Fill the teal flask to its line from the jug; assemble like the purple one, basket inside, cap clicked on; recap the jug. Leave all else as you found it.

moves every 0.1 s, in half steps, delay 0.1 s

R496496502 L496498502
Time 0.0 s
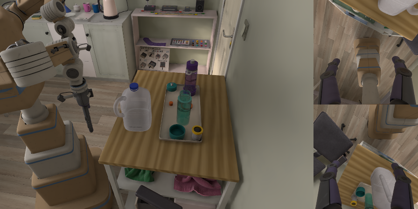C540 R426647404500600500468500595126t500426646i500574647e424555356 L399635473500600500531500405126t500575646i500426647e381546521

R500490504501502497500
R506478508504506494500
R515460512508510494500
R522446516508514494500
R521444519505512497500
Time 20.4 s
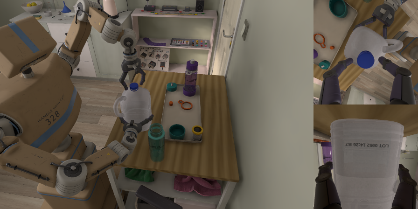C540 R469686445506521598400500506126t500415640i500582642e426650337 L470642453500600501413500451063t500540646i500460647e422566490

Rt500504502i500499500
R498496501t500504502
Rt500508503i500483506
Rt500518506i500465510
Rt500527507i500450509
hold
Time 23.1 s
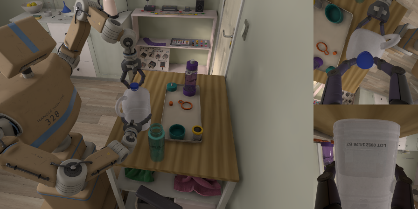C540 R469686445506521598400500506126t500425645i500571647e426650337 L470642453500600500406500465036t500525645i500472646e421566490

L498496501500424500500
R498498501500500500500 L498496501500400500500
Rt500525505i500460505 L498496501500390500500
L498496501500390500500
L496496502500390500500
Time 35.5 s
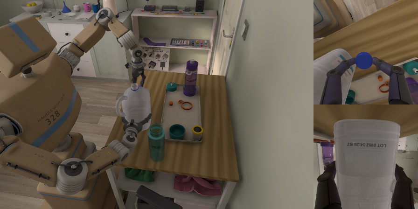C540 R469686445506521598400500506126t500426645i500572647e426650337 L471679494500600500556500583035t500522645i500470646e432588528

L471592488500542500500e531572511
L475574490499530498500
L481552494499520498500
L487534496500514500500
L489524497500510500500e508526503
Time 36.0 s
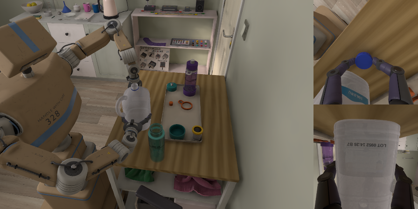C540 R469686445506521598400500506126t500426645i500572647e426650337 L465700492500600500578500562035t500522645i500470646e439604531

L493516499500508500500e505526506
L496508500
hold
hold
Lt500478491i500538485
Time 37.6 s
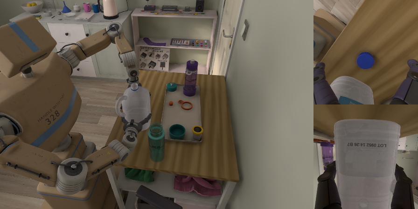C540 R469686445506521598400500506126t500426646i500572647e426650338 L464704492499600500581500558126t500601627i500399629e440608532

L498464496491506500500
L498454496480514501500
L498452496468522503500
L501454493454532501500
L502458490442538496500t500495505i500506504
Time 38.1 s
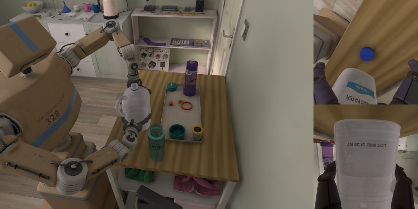C540 R469686445506521598400500506126t500426646i500572647e426650338 L464695491498599486586509550126t500601626i500399629e433607539

L503462489437538492500
L506464486435534488500t500495504i500506503
L511468481435530484500t500497502i500502502
L514474479434524480500t500492505i500510506
L517486476434516480500t500499501i500501500
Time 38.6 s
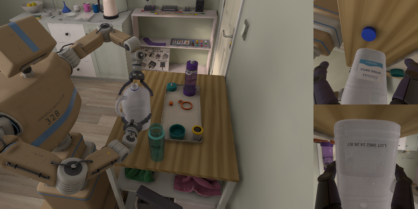C540 R469686445506521598400500506126t500426646i500572646e426650337 L466685486492577436598518510126t500596631i500405633e420616553

L518496470436508481500
L516504469443502485500i500496497
L511510469449500488500
L504510473461500493500
L500506478471498497500
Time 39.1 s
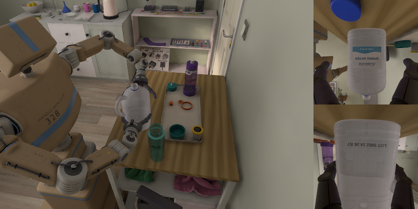C540 R469686445506521598400500506126t500426646i500572646e426650337 L471684478494534406600503495126t500595632i500407634e419630555

L497502486486498498500
hold
hold
hold
hold
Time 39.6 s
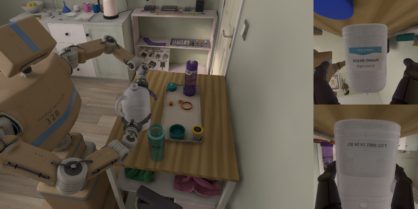C540 R469686445505521598400500506126t500426646i500572646e426650337 L471685475495521402600500495126t500595632i500406634e420635554

hold
L498496496
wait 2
L496496497
hold
L497496495t500499501i500501501
L497498481t500494504i500509506
L496502466t500495504i500505504
L494502458t500498502i500502501
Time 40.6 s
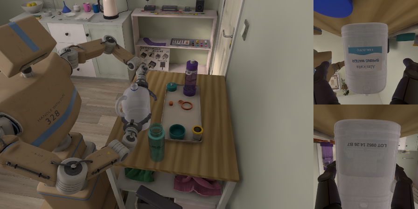C540 R469686445505521598400500506126t500426646i500572646e426650337 L471684474495521402600500495126t500593633i500408635e420635553

L495502455t500491506i500513506
L496500462t500496503i500506504
L496500471t500495504i500504503e515500490
L496498479t500497502i500500501
Lt500496503i500503502
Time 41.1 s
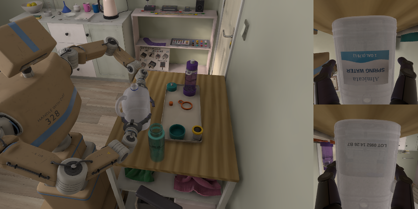C540 R469686445505521598400500506126t500427646i500572646e426650337 L470686464495521402600501495126t500585639i500417641e424637551

Lt500495503i500504503
Rt500525505i500462506 L497498499t500496503i500504503
Lt500496502i500504502
Lt500496502i500505503
Lt500496502i500505503
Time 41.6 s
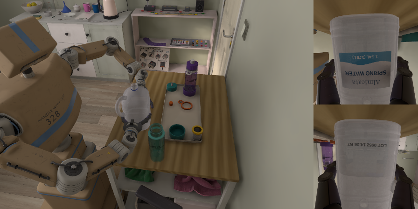C540 R469686445505521598400500506126t500427646i500573646e426650337 L470686463495521402600500495126t500579644i500421644e424636551

Li500504502
Lt500497501i500501500
Lt500495502i500512504
Lt500484504i500529507
Lt500474506i500547507
Lt500471506i500549506
Lt500469506i500551504
hold
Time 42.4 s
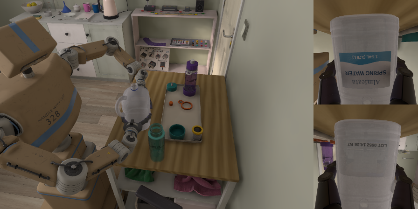C540 R469686445505521598400500506126t500427646i500573646e426650337 L470686463495521402600500495126t500573646i500427646e424636551

Lt500469506
hold
Rt500524505i500461505
hold
R498496496
R498490496 L499488498
R498482496 L498480496
R496470497 L498468496498500501500
R494456496503500501500 L496458497
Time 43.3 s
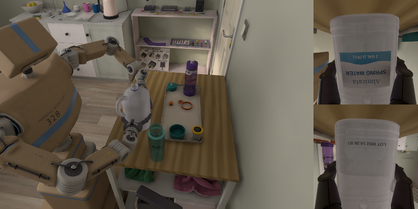C540 R469685445506522597400499506126t500427646i500572647e426650337 L471685462495521402600501495126t500573646i500428646e424636551

R492444493503500505500 L495448494498500505500
R494432488502500513500 L495434489500500513500
R491426478502500526500 L492426480501500524500
R488426468503500537500 L489426470502500535500
R483436459503500546500 L484438461501500546500
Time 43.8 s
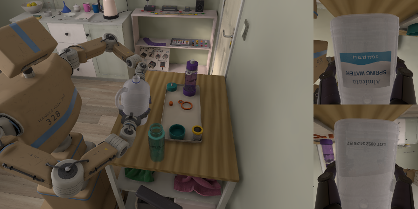C540 R468670442503521598401485506126t500426646i500571647e427643332 L469670459492521403599515495126t500574646i500428647e422631553

R482444451504500556500e491482469 L482446453502500555500
R477458447505500558500e484494465 L478460448503500559500
R475464443504500561500e482498464 L475464443504498561500
R472470440503498559500e482502464 L470470441503498559500
R471468439504498556500e479504464 L469470440502496555500
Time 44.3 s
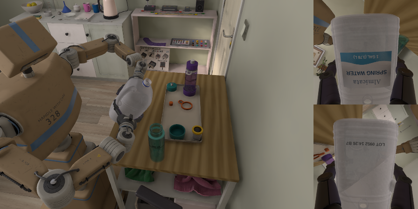C540 R463659428493517598422437505126t500425645i500570647e423639321 L464659446482517403578563496126t500574646i500429647e427630549

R467470436503498550500 L465472437501496551500
R468470433502498544500t500528506i500466504 L464470435502496544500
R466478430500496536500 L463476432503496537500
R469482426501496529500 L465480428501496529500i500546504
R472488424500498522500 L471488425500496522500
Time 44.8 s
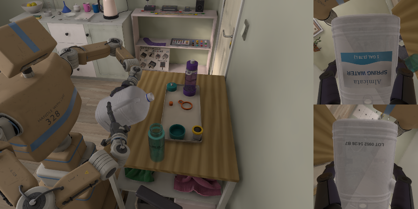C540 R454653411484510598454411502126t500424645i500568647e415641310 L455653428478509403546589498126t500575645i500430647e432635544

R473496422500500518500 L474494423500498518500e538514451
R478502426500500513500t500530506i500468504 L478500426502500513500e538512447
R481504429498502510500 L484504430503500510500e536514443
R490506446498504505500 L493506447501502506500e527510452
R497506463500504504500 L501508463502502504500
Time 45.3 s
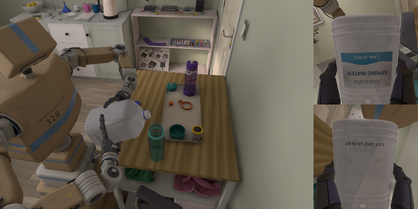C540 R449653391484507598468405502126t500423644i500568647e404641298 L450654409477506403532595499126t500576645i500430647e441639531

R500502482 L502502483501502502500
hold
R496494502 L499494503i500544503
hold
R498494501497500499500 L499494503
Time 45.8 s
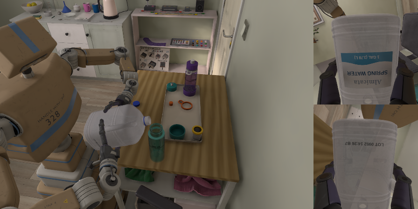C540 R449655387485506599470405501126t500423644i500568648e401641296 L450655405475506403530595498126t500576645i500430647e444641526

R500490509497500508500 L500492509502498508500
R501486515498500519500 L501488515503498519500
R501484511501502524500 L502484513503500523500
R500484504500502522500t500532507i500469504 L501484506502500521500
R498488501t500536507i500452501 L499488503502500513500i500548502
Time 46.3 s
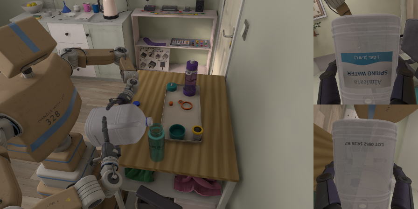C540 R450653389484503599484401501126t500423644i500568648e402642298 L451654407475503403516599499126t500576645i500430647e443641527

R498490501499500503500
hold
L496494502502498499500
R496494500497500499500 L496494502
hold
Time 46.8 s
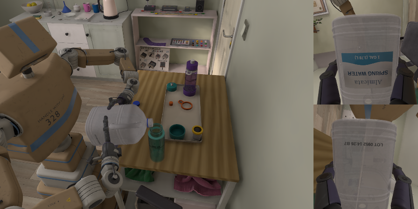C540 R450652389484503599488401501126t500422644i500566648e402643298 L451653407475502403512599499126t500576645i500431647e443642527

L499494503502500499500
R498486501499500503500 L499486503502500504500
R498476501498500510500 L498476501503500510500
R498466501498500517500 L498466501502500517500
R500460500499500521500 L501460502502500521500
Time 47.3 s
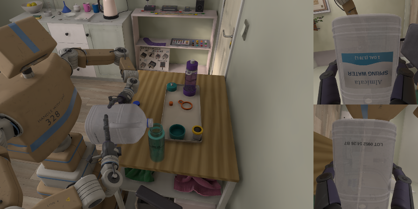C540 R450650389484502599494400501126t500422644i500566648e402643298 L451651407474501403506600499126t500577645i500431647e443642527

R500466500500500518500 L501464502503500519500
R498474501499500512500 L501474502504500512500
R498482501498500505500 L499482503501498506500
R498488501497500504500 L499488503
L499492503503500501500
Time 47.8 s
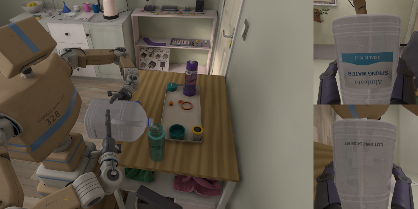C540 R451644389484499599507400500126t500422644i500566648e403643298 L452645406475498403492600499126t500577645i500432647e443641527

hold
R496494502 L496494502
L496494502501500497500
hold
hold
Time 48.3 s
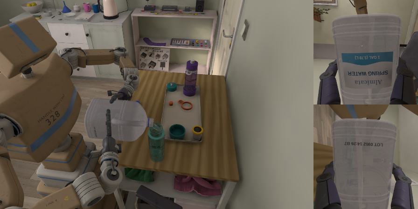C540 R451644389484499599508400500126t500422644i500566648e403643298 L452644406475497403492600500126t500577645i500432647e443641527

hold
hold
hold
hold
hold
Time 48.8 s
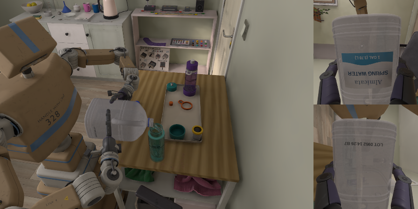C540 R451644389484499599508400500126t500422644i500566648e403643298 L452644406475498403492600500126t500577645i500431647e443641527

hold
hold
hold
hold
hold
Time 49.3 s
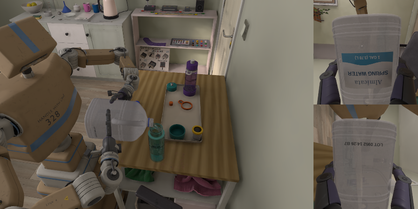C540 R451644389484499599508400500126t500422644i500566648e403643298 L452644406475498403492600500126t500577645i500431647e443641527

hold
hold
hold
hold
hold
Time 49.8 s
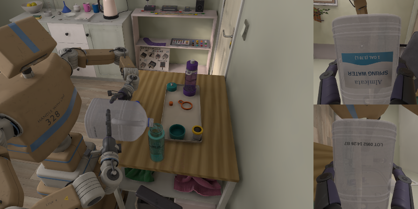C540 R451644389484499599508400500126t500422644i500566648e403643298 L452644406475498403492600500126t500577645i500431647e443641527

hold
hold
hold
hold
hold
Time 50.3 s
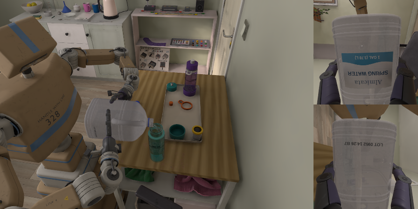C540 R451644389484499599508400500126t500422644i500566648e403643298 L452644406475498403492600500126t500577645i500431647e443641527

hold
hold
hold
hold
hold
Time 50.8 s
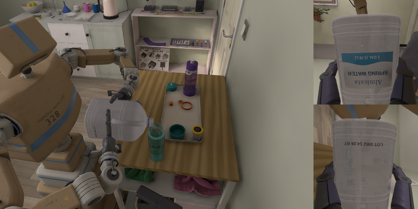C540 R451644389484499599508400500126t500422644i500566648e403643298 L452644406475498403492600500126t500577645i500431647e443641527

hold
hold
hold
hold
hold
